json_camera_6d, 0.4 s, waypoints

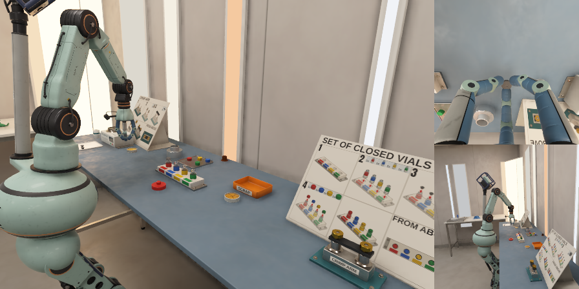R -456 -34 1425, -3 96 28, -23 -27 93, 13, tips 0 -15 146, 12 7 146, -13 7 146. Base. Camera 491, 2 -96 -28
{"arm": {"position": [-0.456, -0.034, 1.425], "rotation": [-0.974, 0.036, -0.225, -0.226, -0.274, 0.935], "gripper": 0.013, "thumb": [0.000, -0.015, 0.146], "index": [0.012, 0.007, 0.146], "middle": [-0.013, 0.007, 0.146]}, "base": [0.000, 0.000, 0.000]}

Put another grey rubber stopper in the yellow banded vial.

{"arm": {"position": [-0.336, -0.011, 1.336], "rotation": [-0.974, 0.042, -0.223, -0.226, -0.267, 0.937], "gripper": 0.000, "thumb": [0.000, -0.007, 0.142], "index": [0.001, 0.001, 0.140], "middle": [-0.002, 0.001, 0.140]}, "base": [0.000, 0.000, 0.000]}
